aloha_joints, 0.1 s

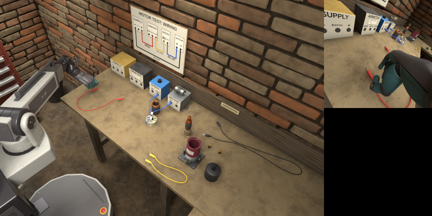R joints -39 78 72 -39 -81 115, 562 261 897, 17 7 -98, 42 -91 0, 7, tips 18 29 104, 18 66 105, 6 36 87, -8 32 78, -18 32 71. Torso joints 704. Base. Camera 11 -858 1957, 50 46 -74, 68 -73 1
[-0.680, 1.365, 0.072, -0.680, -1.419, 2.010, 0.08, 0.018, 0.029, 0.104, 0.018, 0.066, 0.105, 0.006, 0.036, 0.087, -0.008, 0.032, 0.078, -0.018, 0.032, 0.071, 0.704, 0.000, 0.000, 0.000]

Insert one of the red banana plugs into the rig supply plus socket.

[-0.689, 1.374, 0.103, -0.622, -1.620, 2.249, 0.08, 0.018, 0.029, 0.104, 0.017, 0.066, 0.105, 0.006, 0.036, 0.087, -0.009, 0.032, 0.077, -0.018, 0.032, 0.071, 0.704, 0.000, 0.000, 0.000]
